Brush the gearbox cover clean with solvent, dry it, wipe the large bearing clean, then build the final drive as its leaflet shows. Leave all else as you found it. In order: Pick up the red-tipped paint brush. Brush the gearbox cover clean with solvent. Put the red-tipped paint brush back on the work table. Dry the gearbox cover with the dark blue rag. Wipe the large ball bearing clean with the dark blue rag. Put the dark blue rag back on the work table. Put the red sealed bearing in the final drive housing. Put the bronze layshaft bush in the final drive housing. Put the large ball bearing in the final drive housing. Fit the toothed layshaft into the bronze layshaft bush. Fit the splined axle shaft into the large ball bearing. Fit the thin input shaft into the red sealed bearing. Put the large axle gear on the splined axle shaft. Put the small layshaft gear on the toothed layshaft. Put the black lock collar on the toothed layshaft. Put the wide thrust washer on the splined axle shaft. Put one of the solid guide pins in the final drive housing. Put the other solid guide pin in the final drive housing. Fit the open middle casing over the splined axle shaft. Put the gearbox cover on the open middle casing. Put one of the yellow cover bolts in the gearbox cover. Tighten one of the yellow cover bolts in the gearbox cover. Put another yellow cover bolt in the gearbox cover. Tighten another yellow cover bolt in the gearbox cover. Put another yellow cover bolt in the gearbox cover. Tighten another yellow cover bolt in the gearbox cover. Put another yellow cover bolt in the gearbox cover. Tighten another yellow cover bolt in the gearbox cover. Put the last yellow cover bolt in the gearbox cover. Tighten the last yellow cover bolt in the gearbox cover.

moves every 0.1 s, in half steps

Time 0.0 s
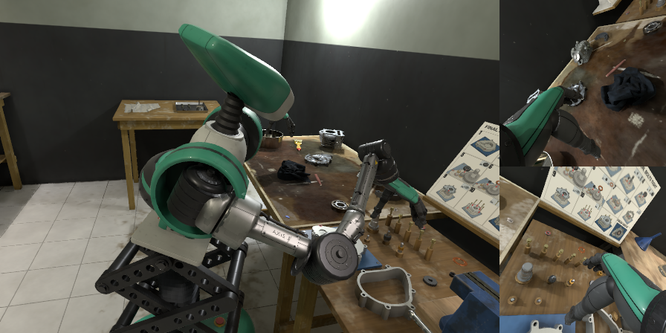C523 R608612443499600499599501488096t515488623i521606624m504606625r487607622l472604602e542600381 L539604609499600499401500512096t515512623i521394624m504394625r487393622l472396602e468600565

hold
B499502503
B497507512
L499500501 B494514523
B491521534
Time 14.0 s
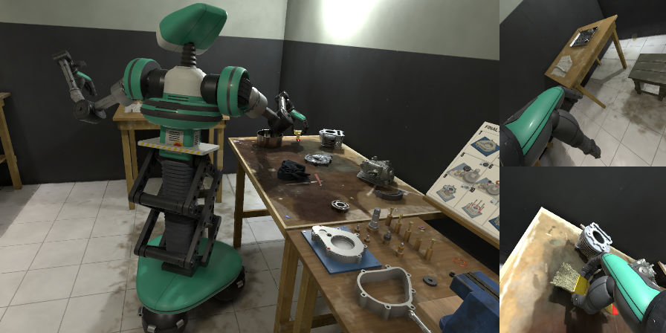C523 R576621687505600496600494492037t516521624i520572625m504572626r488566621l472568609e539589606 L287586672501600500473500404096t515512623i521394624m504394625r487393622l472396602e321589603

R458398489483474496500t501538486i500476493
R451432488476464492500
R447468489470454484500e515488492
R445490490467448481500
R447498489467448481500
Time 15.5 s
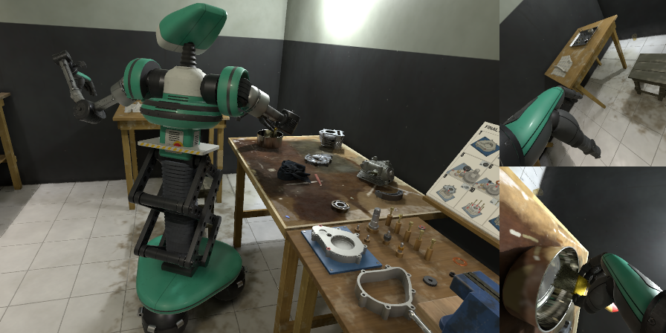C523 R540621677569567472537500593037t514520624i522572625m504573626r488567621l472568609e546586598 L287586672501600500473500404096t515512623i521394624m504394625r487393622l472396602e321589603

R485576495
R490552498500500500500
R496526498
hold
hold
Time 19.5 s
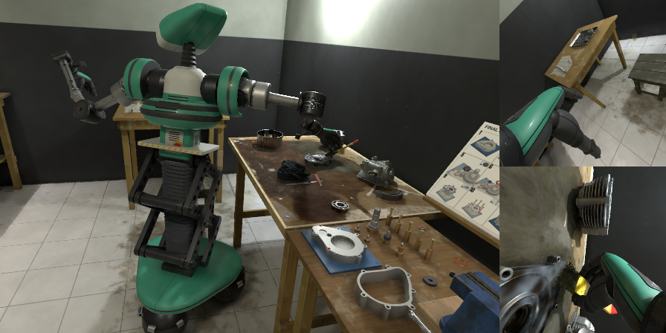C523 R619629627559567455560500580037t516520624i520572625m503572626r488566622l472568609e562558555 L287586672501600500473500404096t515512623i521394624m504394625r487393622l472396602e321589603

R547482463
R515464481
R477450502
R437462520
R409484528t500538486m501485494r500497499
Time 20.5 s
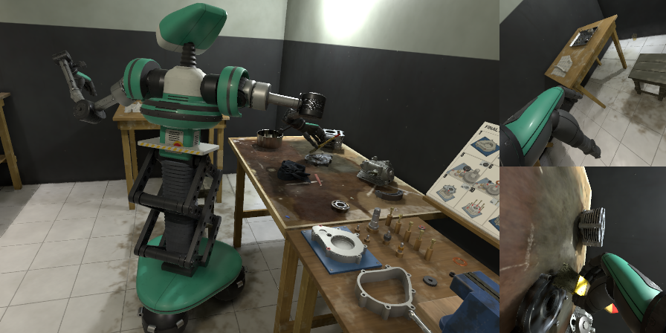C523 R595626633559567456560500580037t515520624i520572625m504572626r488566621l472568609e562559556 L287586672501600500473500404096t515512623i521394624m504394625r487393622l472396602e321589603

R522536480
R547520465
R557506456
R562500452
R563500453
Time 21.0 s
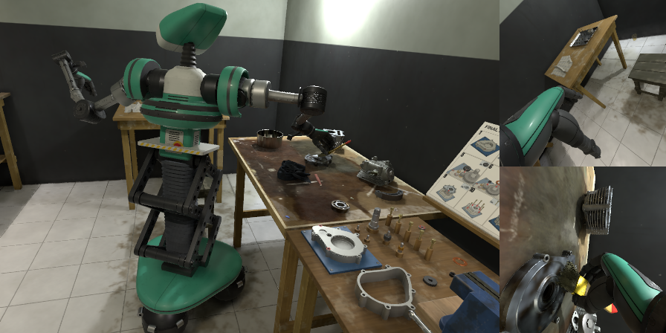C523 R608629622559567455560500580037t514520624i520572625m504572626r487567621l472568609e562552552 L287586672501600500473500404096t515512623i521394624m504394625r487393622l472396602e321589603

R563502453
R560496456
R547474465
R522454480e491466478
R477454502
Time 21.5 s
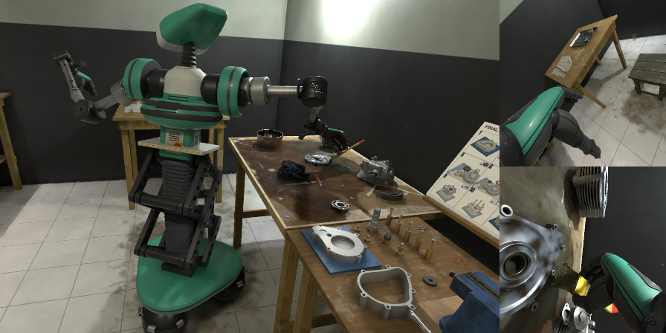C523 R619623614559567455560500580037t514520624i520572625m504572626r487567621l472568609e561543547 L287586672501600500473500404096t515512623i521394624m504394625r487393622l472396602e321589603

R431470522
R406486534
R399494538
R398500539
R402504538
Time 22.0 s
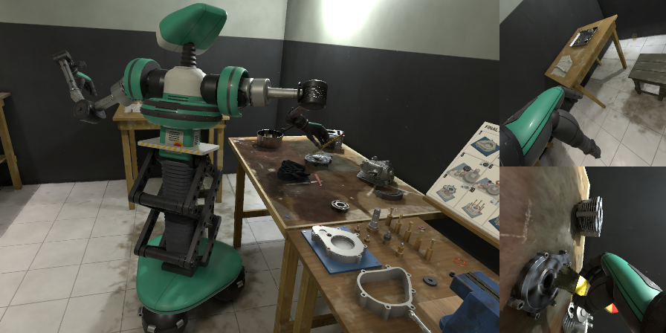C523 R594621623559567456560500580037t514520624i520572625m504572626r487567621l472568609e561546549 L287586672501600500473500404096t515512623i521394624m504394625r487393622l472396602e321589603

R427522526
R458540514
R499542493
R529532476
R551516461
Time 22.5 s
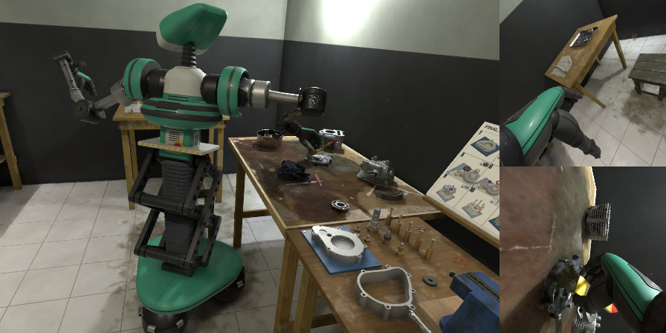C523 R591629622559567455560500580037t514520624i520572625m504572626r487567621l472568609e562554552 L287586672501600500473500404096t515512623i521394624m504394625r487393622l472396602e321589603

R559506455
R562500452
R562500452
R563500453
R562498455
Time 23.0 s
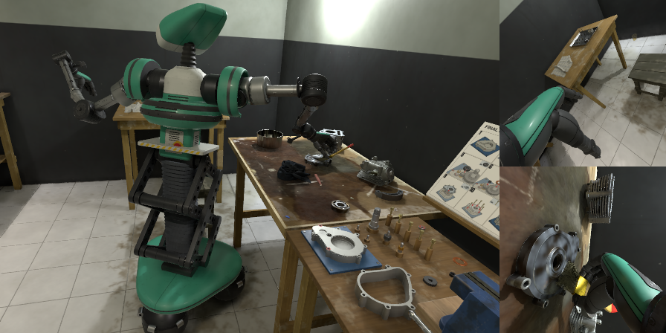C523 R607629610559567455560500580037t514520624i520572625m504572626r487567621l472568609e560542547 L287586672501600500473500404096t515512623i521394624m504394625r487393622l472396602e321589603

R553486460
R540470469
R503460489
R463458510
R427472526
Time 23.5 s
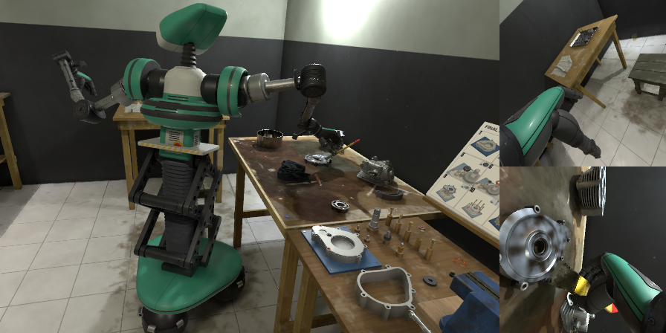C523 R608621607559567456560500580037t514520624i520572625m504572626r487567621l472568609e558533543 L287586672501600500473500404096t515512623i521394624m504394625r487393622l472396602e321589603

R406488534
R398498539
R399500538t503538486r500498500
R411512532
R431524525
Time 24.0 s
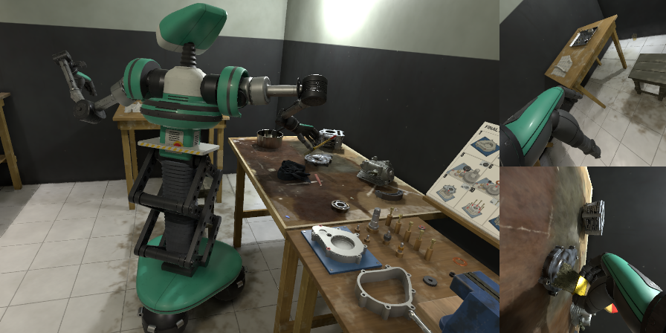C523 R583622616559567456560500580037t514520624i520572625m504572626r487566621l472568609e560542547 L287586672501600500473500404096t515512623i521394624m504394625r487393622l472396602e321589603

R467538508
R506544492
R537532472
R554512459
R562500452
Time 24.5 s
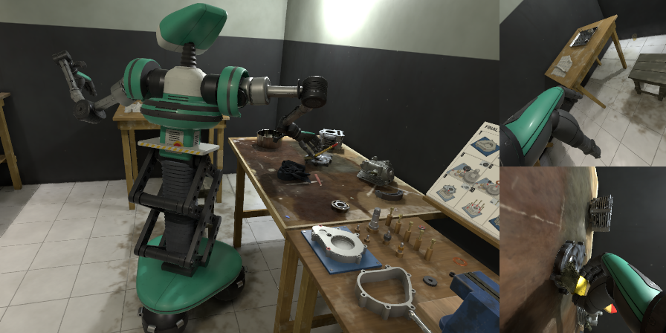C523 R589629611559567455560500580037t515520624i520572625m504572626r487566622l472568609e561543548 L287586672501600500473500404096t515512623i521394624m504394625r487393622l472396602e321589603

R562500452
R563500453
R562498455e487466482
R554486459
R545472467
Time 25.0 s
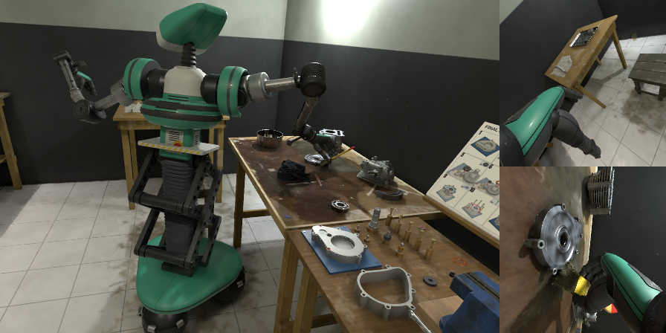C523 R604627599559567455560500580037t515520624i520572625m504572626r487566621l472568609e557532543 L287586672501600500473500404096t515512623i521394624m504394625r487393622l472396602e321589603

R527462479
R512458492
R501470499
R500488500
hold
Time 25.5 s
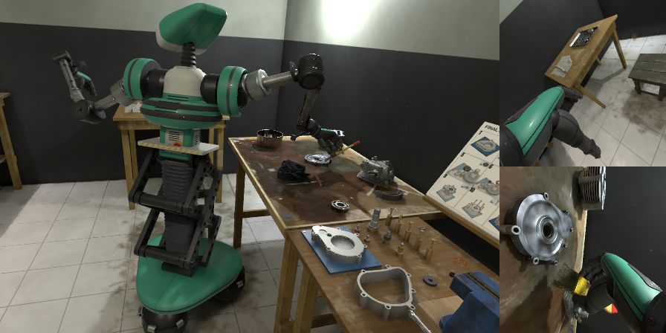C523 R607621597559567456560500580037t515520624i520572625m504572626r487566621l472568609e554525541 L287586672501600500473500404096t515512623i521394624m504394625r487393622l472396602e321589603

hold
hold
hold
R501498499
hold
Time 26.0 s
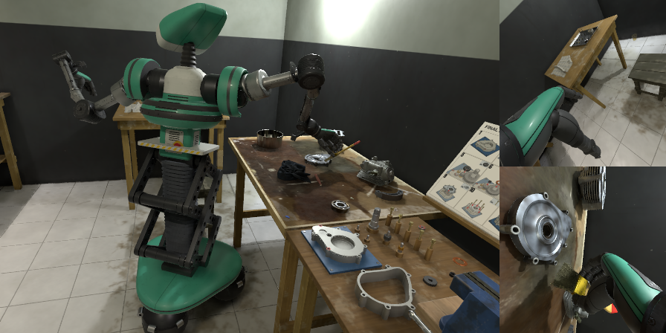C523 R607621597559567456560500580037t515520624i520572625m504572626r487566621l472568609e554525541 L287586672501600500473500404096t515512623i521394624m504394625r487393622l472396602e321589603

hold
R500500500
hold
R500494500
R500468500
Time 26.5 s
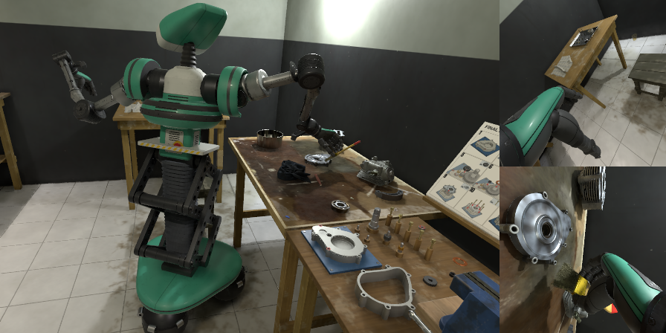C523 R607620597559567455560500580037t515520624i520572625m504572626r487566621l472568609e554525541 L287586672501600500473500404096t515512623i521394624m504394625r487393622l472396602e321589603

R496440504
R473428527500498500500
R449434554500494500500
R430460577499492499500
R418486591499492499500
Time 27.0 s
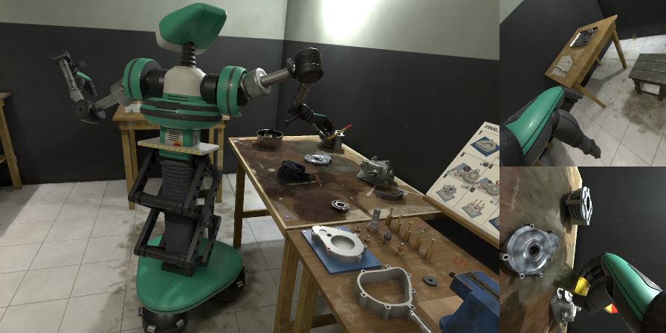C523 R596605610562567458556500583037t515520624i520572625m504572626r487566621l472568609e551520540 L287586672501600500473500404096t515512623i521394624m504394625r487393622l472396602e321588603

R413500598500492500500
R413500598500490500500
R413498598500490500500
R413498598500490500500
R413500598500490500500
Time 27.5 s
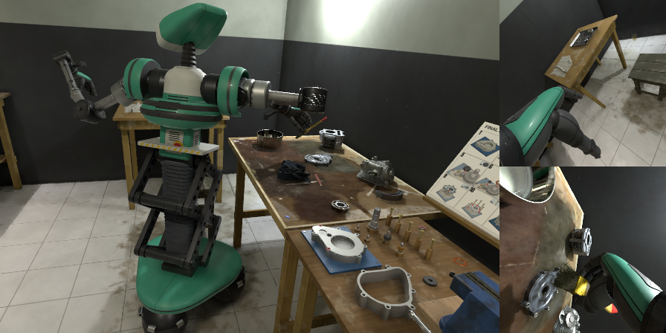C523 R573606636564567463549500587037t515520624i520572625m504572626r487566621l472568609e562552553 L287586672501600500473500404096t515512623i521394624m504394625r487393622l472396602e321589603

R415500596500490500500
R413500598501490499500e465636613
R410498600500490497500e456596621
R410498600500490497500
R413502598500490500500
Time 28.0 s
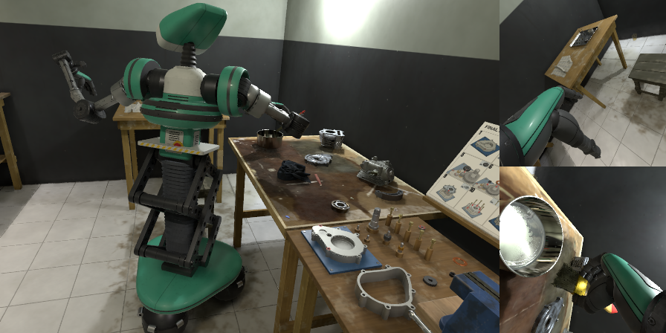C523 R550606662567567469542500591037t515520624i520572625m504572626r487566621l472568609e553585582 L287586672501600500473500404096t515512623i521394624m504394625r487393622l472396602e321588603

R421524588500490500500
R431548576501492499500
R458580546503494500500
R485600516
R501592499
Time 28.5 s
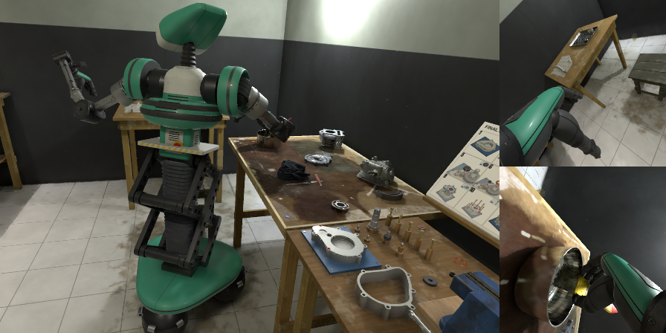C523 R538623676569567472538500593037t515520624i520572625m504572626r487566621l472568609e541595596 L287586672501600500473500404096t515512623i521394624m504394625r487393622l472396602e321589603

R503566497e499512487
R501534499
hold
hold
hold
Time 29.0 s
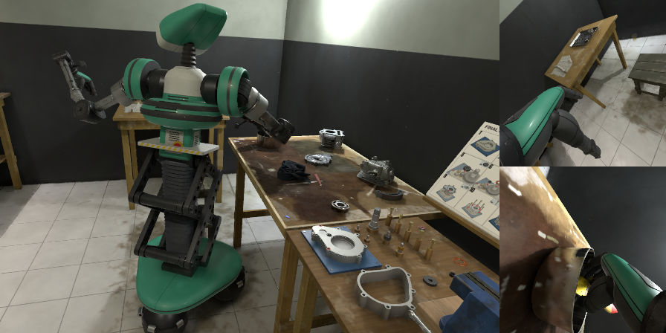C523 R538629675569567472537500593037t515520624i520572625m504572626r487566621l472568609e541596594 L287586672501600500473500404096t515512623i521394624m504394625r487393622l472396602e321589603

hold
hold
R500474500t501538487r500498500
R500444500
R500424497
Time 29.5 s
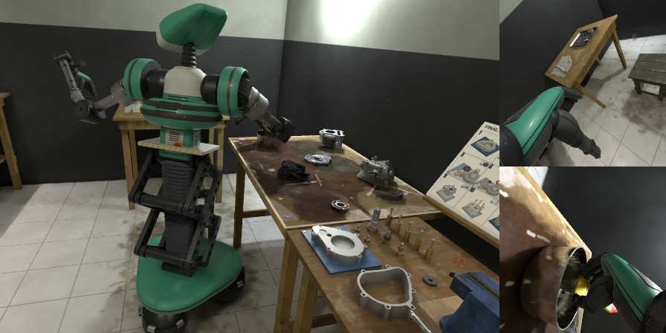C523 R538622675569567473537500593037t514520624i520572625m504572626r487566622l472568609e542595595 L287586672501600500473500404096t515512623i521394624m504394625r487393622l472396602e321589603

R503422494
R518426475500502500500
R536436451499504499500
R556456422499508499500
R570476404500512500500e554462413
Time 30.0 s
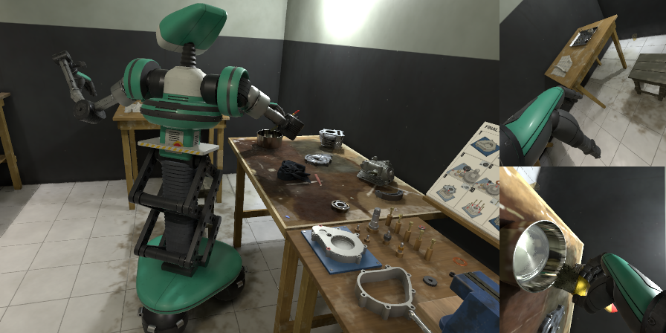C523 R547606663568567470541500591037t514520624i520571625m504572626r487566622l472568609e549589589 L287586672501600500473500404096t515512623i521394624m504394625r487393622l472396602e321589603

R576490399499516501500e553452401
R577498398499518501500e546438396
R576502396500518500500e541420393
R576502396499518499500t503539486r501497500e536388397
R573506399497518500500
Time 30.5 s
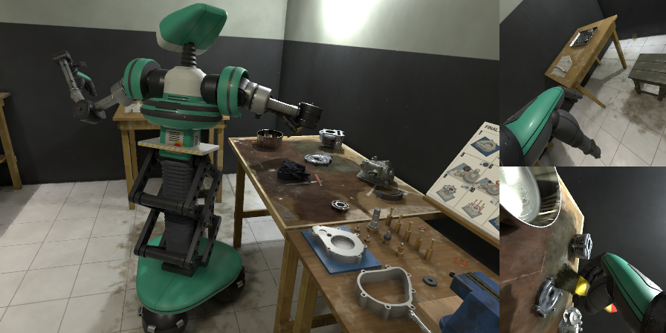C523 R567606635563567460554500584037t514520624i520571625m504572626r487566622l472568609e561569561 L287586672501600500473500404096t515512623i521394624m504394625r487393622l472396602e321589603

R571514403499516501500
R559540419500512500500
R546562437500508500500
R529564460
R518550478
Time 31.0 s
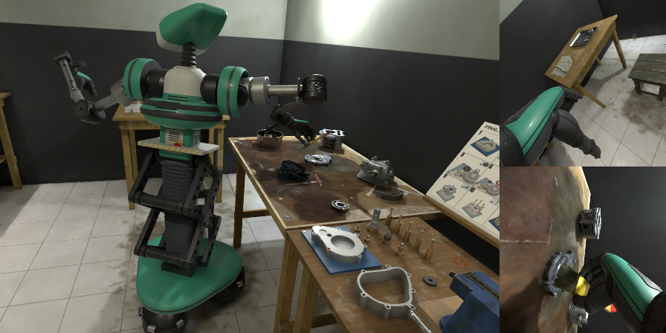C523 R579618618559567455560500580037t514520624i520571625m504572626r487566622l472568609e561542551 L287586672501600500473500404096t515512623i521394624m504394625r487393622l472396602e321589603

R508526490
R502508496
hold
hold
R504524499
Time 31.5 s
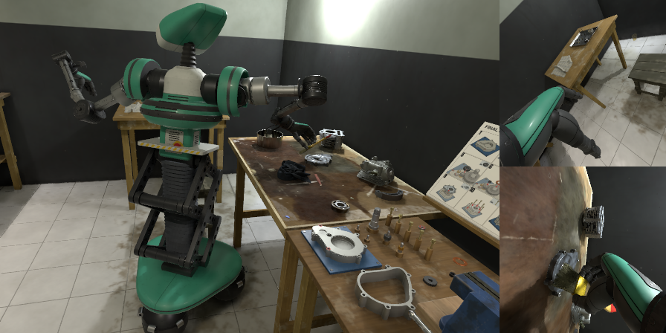C523 R579621618560567455560500580037t514520624i520571625m504572626r487566622l472568609e561543551 L287586672501600500473500404096t515512623i521394624m504394625r487393622l472396602e321589603

R509546495
R522546483
R538530471
R553512460
R560504453
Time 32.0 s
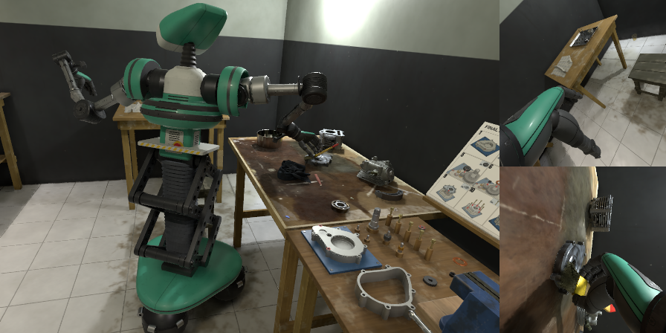C523 R589629611560567455560500580037t514520624i520571625m504572626r488566622l472568609e561541551 L287586672501600500473500404096t515512623i521394624m504394625r487393622l472396602e321589603

R562500452t504539486r500497500
R563500453
R563500453r500499500
R562494455r500501500
R543468469
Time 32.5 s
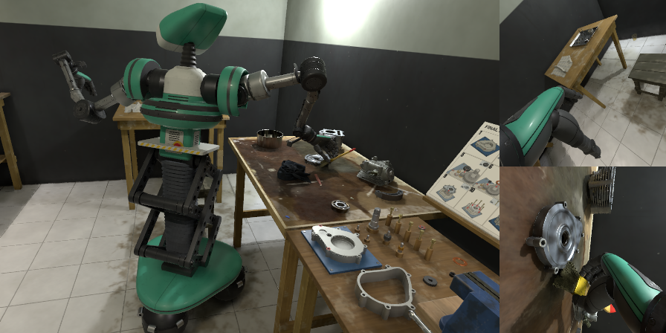C523 R605628598559567455560500580037t514520624i520571625m504572625r487566622l472568609e558528549 L287586672501600500473500404096t515512623i521394624m504394625r487393622l472396602e321589603

R516444491r500499500
R480452532r500498499
R451476568
R436496588
R435500589
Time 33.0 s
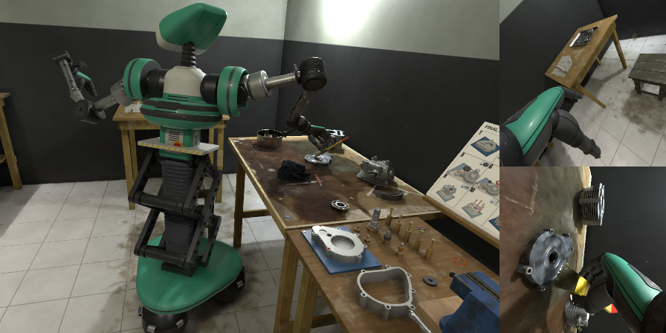C523 R596621612559567455560500580037t515520624i520571625m504572625r487566622l472568609e558528550 L287586672501600500473500404096t515512623i521394624m504394625r487393622l472396602e321589603

R435502589
R441506581
R464530549
R492550515
R523544484
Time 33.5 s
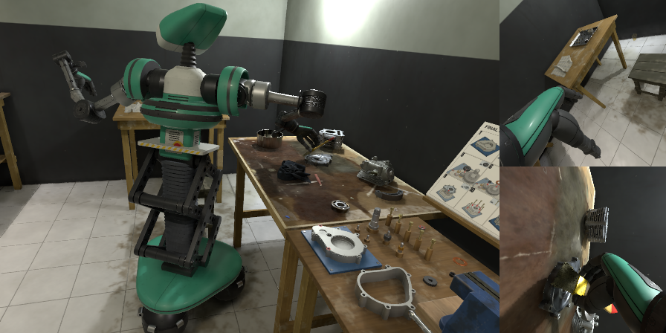C523 R587628625559567455560500580037t515520624i520571625m504572625r487566622l472568609e562556553 L287586672501600500473500404096t515512623i521394624m504394625r487393622l472396602e321589603

R547522465
R562504455
R563500451
R565500452
R563502453
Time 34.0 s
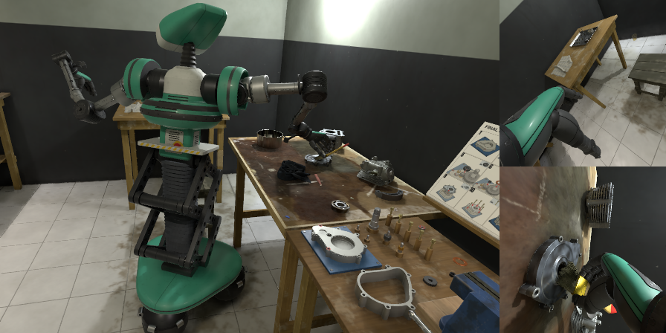C523 R603629613560567455560500580037t515520624i520571625m504572625r487566622l472568609e561539552 L287586672501600500473500404096t515512623i521394624m504394625r487393622l472396602e321589603

R563500453
R560494453
R546472464
R523450484
R487454525
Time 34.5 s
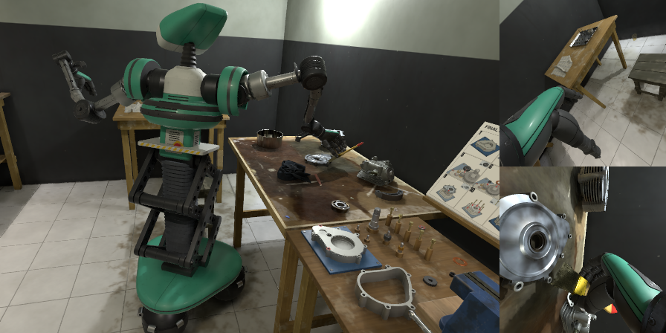C523 R614623605560567455560500580037t515520624i520571625m504572625r487566621l472568609e558527551 L287586672501600500473500404096t515512623i521394624m504394625r487393622l472396602e321589603

R457472563
R439490585
R435498589
R435500589
R441504581
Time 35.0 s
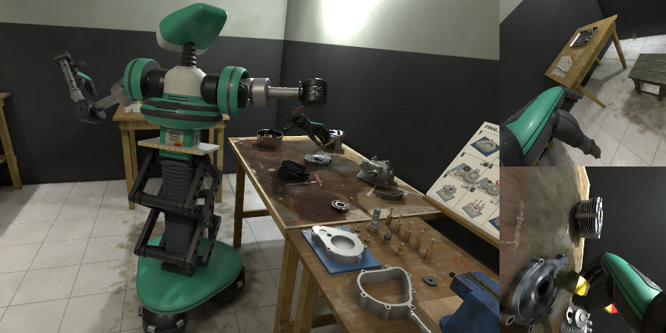C523 R598621628559567455560500580037t515520624i520571625m504572625r487566621l472568609e562545553 L287586672501600500473500404096t515512623i521394624m504394625r487393622l472396602e321589603

R464526552
R489548521
R519542491
R543524469
R557510456
